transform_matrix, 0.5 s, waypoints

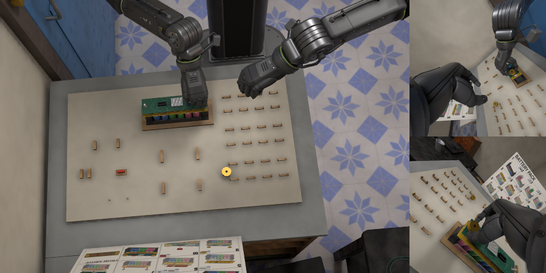R 427 -144 118, 0 0 -100, 99 13 0, 15, tips 15 20 105, 13 57 106, 6 38 58, -8 35 52, -18 33 47. L 483 -21 283, 12 -13 -98, -16 98 -15, 13, tips 12 -21 105, 13 -57 105, 6 -37 62, -8 -34 55, -18 -32 50. Base. Camera 961 -103 1364, -32 -3 -95, 7 100 -6
right matrix: -0.131 0.991 0.002 0.427 0.991 0.131 -0.004 -0.144 -0.004 0.001 -1.000 0.118; gripper: 0.015; thumb: 0.015 0.020 0.105; index: 0.013 0.057 0.106; middle: 0.006 0.038 0.058; ring: -0.008 0.035 0.052; little: -0.018 0.033 0.047
left matrix: -0.979 -0.162 0.124 0.483 -0.178 0.975 -0.131 -0.021 -0.100 -0.150 -0.984 0.283; gripper: 0.013; thumb: 0.012 -0.021 0.105; index: 0.013 -0.057 0.105; middle: 0.006 -0.037 0.062; ring: -0.008 -0.034 0.055; little: -0.018 -0.032 0.050
base: 0.000 0.000 0.000

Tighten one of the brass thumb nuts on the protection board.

right gripper: 0.006; thumb: -0.001 0.027 0.104; index: 0.028 0.050 0.105; middle: 0.006 0.038 0.057; ring: -0.008 0.035 0.051; little: -0.017 0.033 0.047
left matrix: -0.979 -0.162 0.124 0.484 -0.178 0.975 -0.131 -0.021 -0.100 -0.150 -0.984 0.283; thumb: 0.013 -0.021 0.105; index: 0.013 -0.058 0.105; little: -0.017 -0.032 0.050
